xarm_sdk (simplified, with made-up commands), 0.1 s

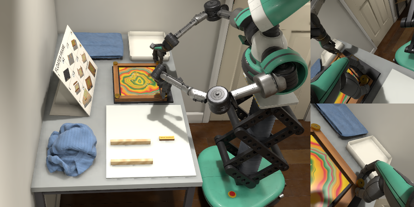R 482 -379 49, -1 0 -100, 31 -95 0, 30, tips 16 24 124, 24 68 126, 7 69 126, -9 41 59, -22 40 52. L 485 -86 48, 0 -1 -100, 45 89 -1, 30, tips 15 -24 124, 24 -69 125, 6 -68 125, -9 -40 58, -22 -40 53. Base. Camera 820 1509 1300, -14 -76 -63, -99 12 7
right.set_servo_cartesian([482.0, -379.4, 48.7, -179.7, 0.4, 18.1])
right.set_gripper_position(261)
right.move_thumb(15.6, 24.3, 124.2)
right.move_index(23.6, 68.2, 125.6)
right.move_middle(6.6, 69.4, 125.8)
right.move_ring(-9.4, 40.5, 58.8)
right.move_little(-21.7, 40.4, 52.3)
left.set_servo_cartesian([485.0, -86.1, 47.5, -179.7, 0.2, 153.5])
left.set_gripper_position(264)
left.move_thumb(15.4, -23.7, 124.3)
left.move_index(24.3, -69.1, 125.4)
left.move_middle(6.5, -68.1, 124.7)
left.move_ring(-9.3, -40.3, 58.3)
left.move_little(-21.5, -40.4, 53.1)
base.move(0.0, 0.0, 0.0)

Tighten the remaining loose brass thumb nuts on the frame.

right.set_servo_cartesian([482.3, -379.5, 48.3, -179.7, 0.4, 19.6])
right.set_gripper_position(279)
right.move_thumb(15.7, 24.1, 124.1)
right.move_index(23.4, 69.8, 125.6)
right.move_middle(6.6, 70.9, 125.0)
right.move_ring(-10.4, 41.5, 63.8)
right.move_little(-20.7, 39.4, 58.3)
left.set_servo_cartesian([485.2, -86.2, 48.1, -179.7, 0.2, 155.0])
left.set_gripper_position(278)
left.move_thumb(15.5, -23.6, 124.3)
left.move_index(24.3, -70.3, 125.4)
left.move_middle(6.4, -68.9, 124.7)
left.move_ring(-10.0, -39.8, 63.2)
left.move_little(-21.5, -39.3, 58.1)
base.move(0.1, -0.1, 0.0)
